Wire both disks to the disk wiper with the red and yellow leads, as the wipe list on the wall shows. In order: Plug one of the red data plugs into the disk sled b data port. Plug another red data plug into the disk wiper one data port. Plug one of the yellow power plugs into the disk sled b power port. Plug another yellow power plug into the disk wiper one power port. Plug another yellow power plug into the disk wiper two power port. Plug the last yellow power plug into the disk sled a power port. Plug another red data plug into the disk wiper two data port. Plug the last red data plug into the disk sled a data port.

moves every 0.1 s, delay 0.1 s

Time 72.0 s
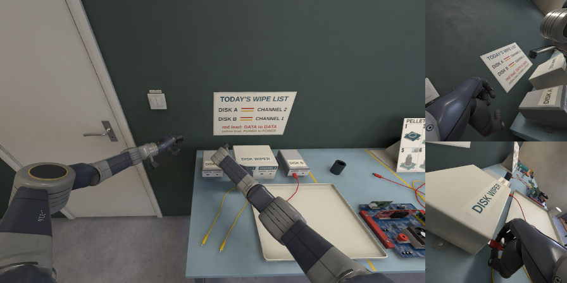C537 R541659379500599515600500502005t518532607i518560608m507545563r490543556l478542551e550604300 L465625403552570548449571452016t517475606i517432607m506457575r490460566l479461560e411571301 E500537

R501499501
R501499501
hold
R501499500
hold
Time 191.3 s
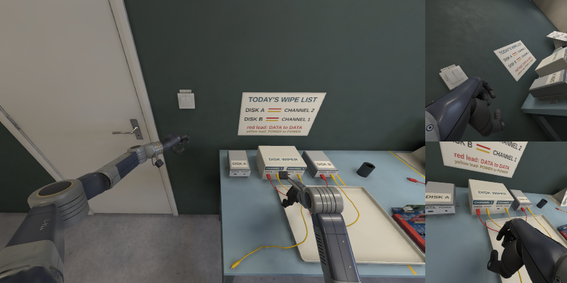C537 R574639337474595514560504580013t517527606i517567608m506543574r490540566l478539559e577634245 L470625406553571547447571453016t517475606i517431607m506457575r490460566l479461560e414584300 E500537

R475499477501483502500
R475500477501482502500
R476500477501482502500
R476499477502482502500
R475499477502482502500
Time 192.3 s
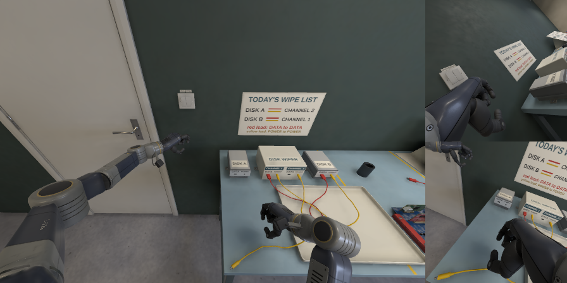C537 R546639313463593497496501600013t517527606i517567608m506543574r490540566l478539559e543635231 L470625406553571547447571453016t517475606i517431607m506457575r490460566l479461560e414584300 E500537

R479513481500481502500
R480518481500481502500
R481522482500482502500
R482524483499483502500
R483523484499483502500
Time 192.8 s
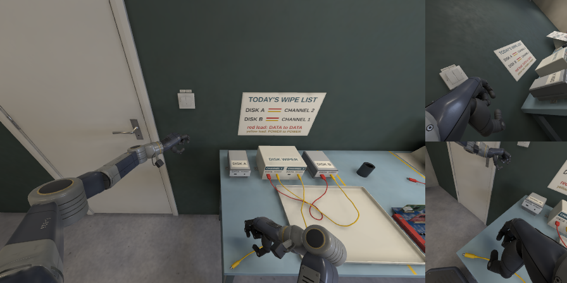C537 R534650301463591483459501591013t517527606i517567608m506543574r490540566l478539559e531631225 L470625406553571547447571453016t517475606i517431607m506457575r490460566l479461560e414583301 E500537

R485521486499484502500
R492513491500491501500
R498504497
R500500499500500500500
R501499499
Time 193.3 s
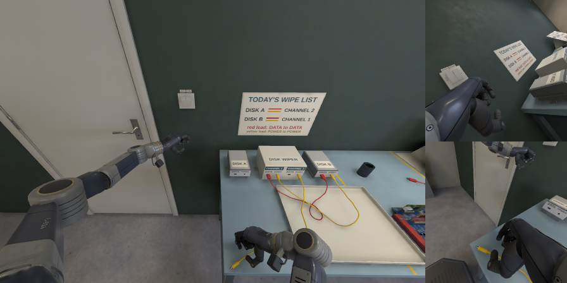C537 R529656298465591477446500584013t517527606i517567608m506543574r490540566l478539559e530631224 L470625406553571547447571453016t517475606i517431607m506457575r490460566l479461560e414583301 E500537

hold
hold
hold
R502499499 L502498499
hold
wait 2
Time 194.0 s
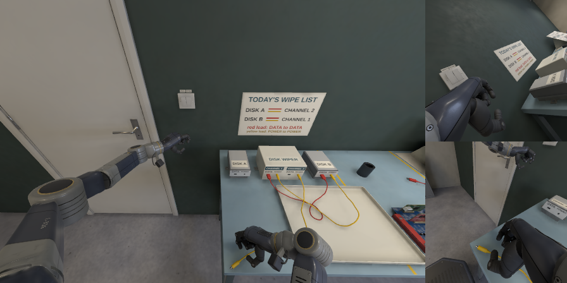C537 R530656298465591477446501584013t517527606i517567608m506543574r490540566l478539559e531631224 L471625406553571547447571453016t517475606i517431607m506457575r490460566l479461560e414583301 E500537

R496510497e490495497
R492520494500501500500
R491522492500502500500
R491521492
R493518493
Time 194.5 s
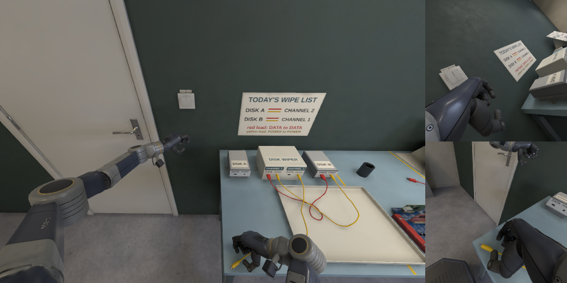C537 R527663296464591477447501585013t517527606i517567608m506543574r490540566l478539559e525628221 L471625406553571547447571453016t517475606i517431607m506457575r490460566l479461560e414583301 E500537

R495513495
R497510497e491496500
R498508497e490496503
R499504498
hold
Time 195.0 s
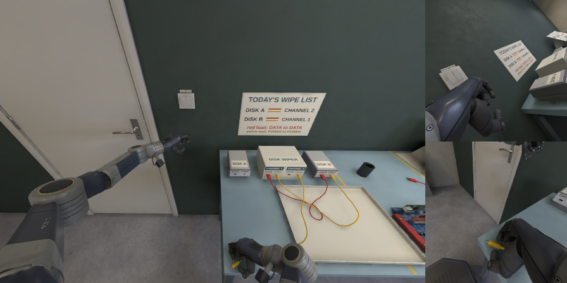C537 R524670294464591478448500585012t517527606i517566607m506543574r490540566l478539559e519624219 L471625406553571547447571453016t517475606i517431607m506457575r490460566l479461560e414583301 E500537

Rt500500501
hold
Rt500504501i500496501
Rt500505500
Ri500495500
R500501498i501495500
Ri501495500
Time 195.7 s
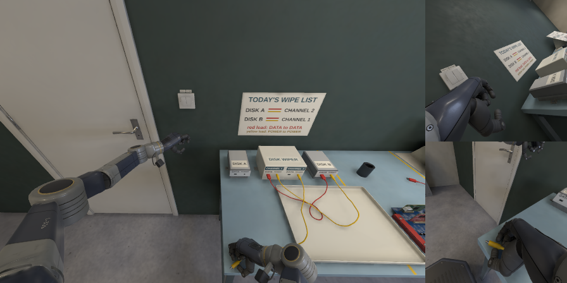C537 R524670294464591478448500585007t518532606i518563608m506543574r490540566l478539559e519624219 L471625406553571547447571453016t517475606i517431607m506457575r490460566l479461560e415583301 E500537

Rt500501500i501495500
Rt500502500i500495500
R500502499t500503501i500495501
Rt500499500i500499500
Rt500503498i500498498m500500499r500500499l501500499
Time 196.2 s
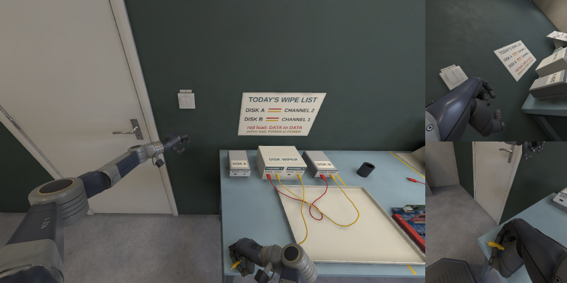C537 R524670294464591478448500585001t518534606i519556608m506543574r490540566l478539559e519624219 L471625406553571547447571453016t517475606i517431607m506457575r490460566l479461560e414583301 E500537

R501502498t501506497i501495497m500500497r500500497l501500497
Rt501507497i501494497
Rt500507498m500500497r500500497
Ri501493497m500500497r500500497l501500498
Rm500500497l501501498
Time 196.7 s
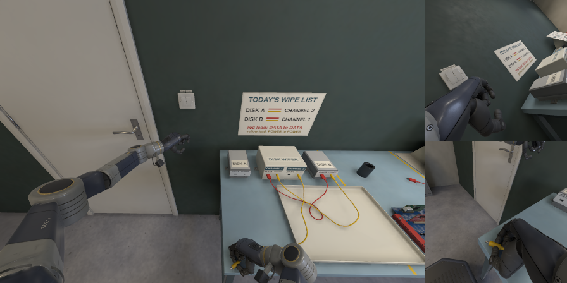C537 R524670294464591478448500585000t518535605i519556607m506544571r490540563l479539557e519624219 L471625406553571547447571453016t517475606i517431607m506457575r490460566l479461560e415583301 E500537

Rt500507497m500500497r500500497l500501498
R501501499m500500497r500500497l500500498
R501497500500501500500t501508496i502492496m500500497l500500498
R503480502t501511494i502489494m500500497r500501498l500501498
R506462508500503501500t501510495i502490495m500500497l500501498
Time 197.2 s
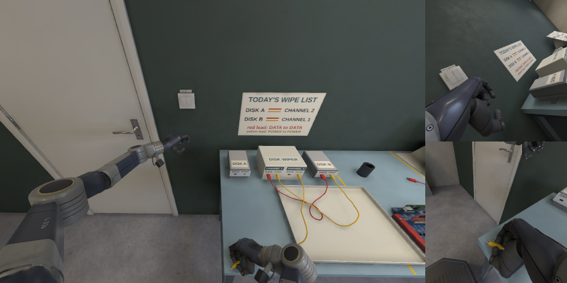C537 R524670294464591478448501586000t518535606i519556607m506544566r490540559l479540553e519624219 L471625406553571547447571453016t517475606i517431607m506457575r490460566l479461560e414583301 E500537

R514463521500507501500t501507497i500493497m500501498r500501498e519514518
R521473534500510500500t501508496i498492496r499501499l500501499e530520525
R525482541500512500500t501507497i499493497m500501499
R526486542500513501500t502509496i501492496r499502499 L502500499
R526488542501514501500t502510495i502491494
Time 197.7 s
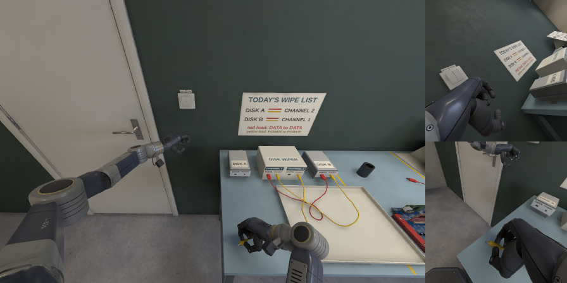C537 R532654308462591483461501592000t517535606i519555608m506545563r490541557l478542551e533633229 L471625406553571547447571453016t517475606i517431607m506457575r490460566l479461560e415583301 E500537

R526488541501514500500t502511494i502490493
R524489539500515500500t502512493i502488492
R521490537501516501500t501513493
R515492531502517501500
R509496524501518500500t501513493
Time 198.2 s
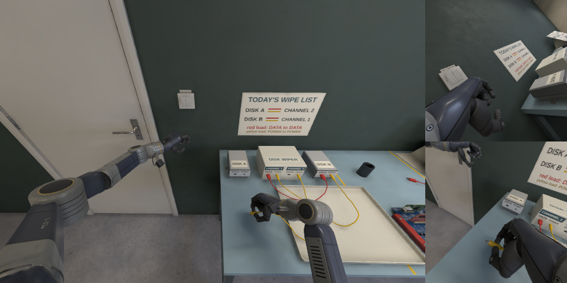C537 R545648331458591493487501599000t518535606i519555608m506545562r490543556l478542551e571635238 L471625406553571547447571453016t517475606i517431607m506457575r490460566l479461560e414583301 E500537

R505498519501519500500
R504499516501519500500t501511494i502489493
R503500513501518500500t501508497i501493496
R502502511500518500500t501505498i500494497
R501502510500518500500
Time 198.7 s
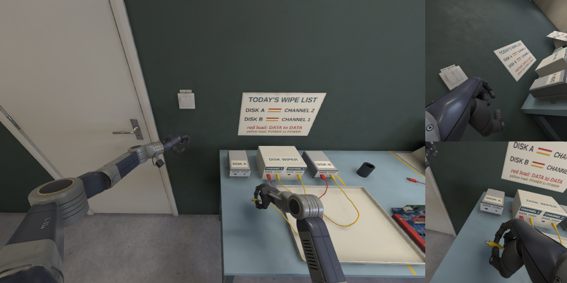C537 R548647342458590509521501598000t517535606i521555608m506545562r490543556l478542551e572635241 L471625406553571547447571453016t517475606i517431607m506457575r490460566l479461560e414583301 E500537

R500502510500518500500t501506497
R499502509500518500500
R499502508501519500500
R499503507500519500500e506498512
R499503507500518500500
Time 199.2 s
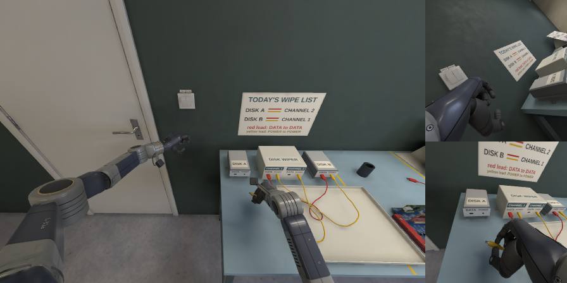C537 R549649349464590523554501584000t518535606i519555608m506545562r490543556l478542551e571635244 L471625406553571547447571453016t517475606i517431607m506457575r490460566l479461560e414583301 E500537

R499503508500518499500
R498503507500518500500
R498503507500518500500
R498503507500518500500
R498503508500518500500
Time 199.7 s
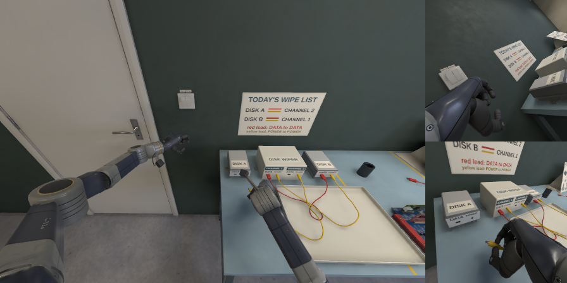C537 R548651354474591533579501561000t518535606i519555608m506545562r490543556l478542551e574633254 L471625406553571547447571453016t517475606i517431607m506457575r490460566l479461560e414583301 E500537

R498503508500518500500
R498503509500518500500
R498504509500518500500
R498504509500518500500
R498505509500518500500
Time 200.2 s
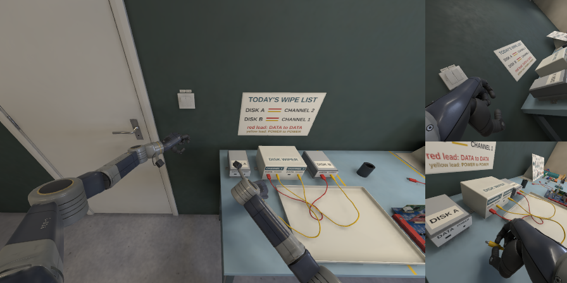C537 R547653359487591540595500531000t518535606i519555608m506545562r490543556l478542551e572629268 L471625406553571547447571453016t517475606i517431607m506457575r490460566l479461560e414583301 E500537

R498506511500518500500e488486529
R498508513500517500500e487485529
R499512516500512500500
R500515517500506500500
R501510510
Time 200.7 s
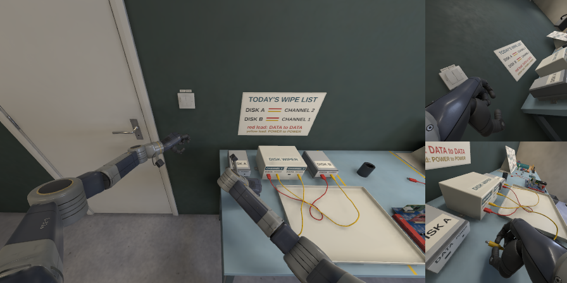C537 R547658367500591542600500500000t518535606i519555608m506545562r490543556l478542551e565622282 L471625406553571547447571453016t517475606i517431607m506457575r490460566l479461560e414583300 E500537

R501503502t501508496i502492495
Rt501507497i502494496
Rt500506497
hold
Rt501506497
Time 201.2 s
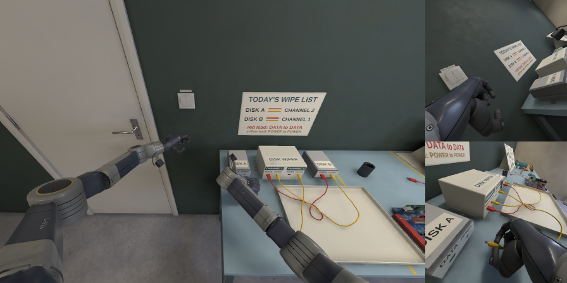C537 R547660369501591542600500498000t518535606i520556608m506545562r490543556l478542551e563621284 L471625406553571547447571453016t517475606i517431607m506457575r490460566l479461560e414583300 E500537

Ri500494497
R500499503498502500500t501508496i500492495
R499498512494506500500
R497498519492507501500t501509496i501491495
R497498521494505501500t502510496
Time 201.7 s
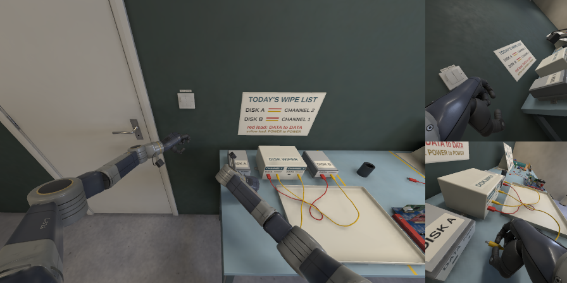C537 R546660372502592538600500494000t517535606i519555608m506545562r490543556l478542551e560617289 L471625406553571547447571453016t517475606i517431607m506457575r490460566l479461560e414583301 E500537

R499498517496503500500t502512494i502489493
Rt502513493i503487492
hold
Rt501509496i499491495
hold
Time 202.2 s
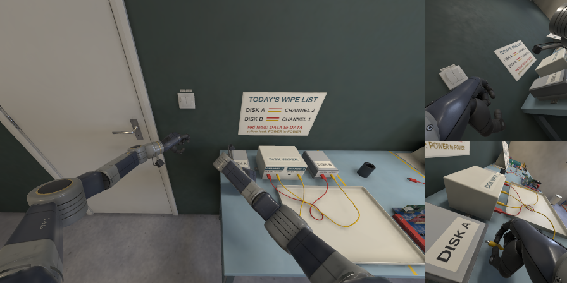C537 R546660379504595531599500489000t518535606i519555608m506545562r490543556l478542551e554609297 L471625406553571547447571453016t517475606i517431607m506457575r490460566l479461560e414583300 E500537

hold
hold
R500499501498496500500
R501498503495492500500
R501498502
